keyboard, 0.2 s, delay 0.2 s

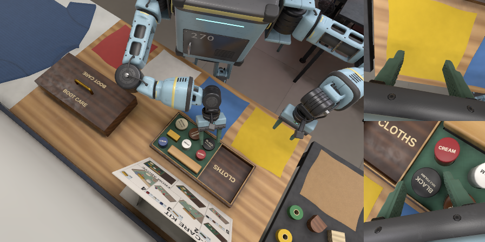R 170 895 325, 9 86 -50, -99 1 -16, 61. L 445 795 332, -3 100 -6, -79 1 61, 64. Base. Camera 969, 5 91 42, 100 -6 0

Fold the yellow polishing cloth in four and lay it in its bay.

R> d2 r9 w2 L> d1 f4 w1 e8 x3
